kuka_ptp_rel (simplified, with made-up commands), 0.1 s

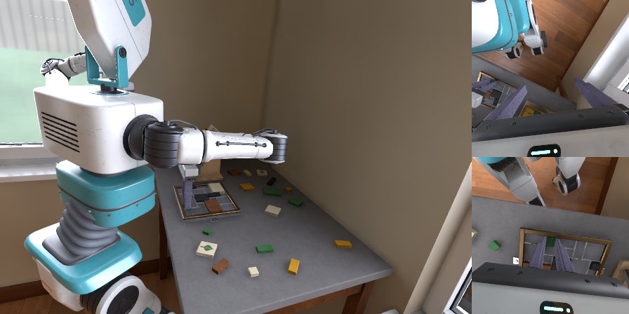R joints 85 35 -98 134 -101 85 -44, 282 -104 32, 0 0 -100, 59 81 0, 23. L joints 126 64 -84 133 128 -105 75, 260 239 272, 0 0 -100, 0 100 0, 128. Torso joints 344. Base. Camera -354 -678 548, 81 48 -35, 54 -84 9

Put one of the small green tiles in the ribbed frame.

R: GRIP(38.0)
